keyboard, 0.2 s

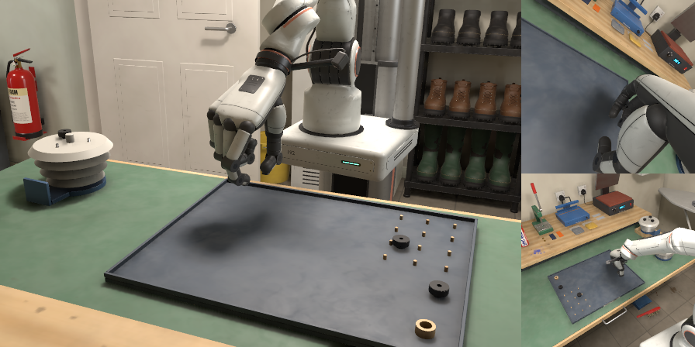R -11 359 886, -2 100 1, -58 0 -81, 24, tips 23 35 154, 24 98 156, 9 62 105, -14 57 94, -30 56 84. Base. Camera 1263, 0 36 93, 100 0 0

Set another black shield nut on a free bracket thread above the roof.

> d44 f7 s21 q3 x1
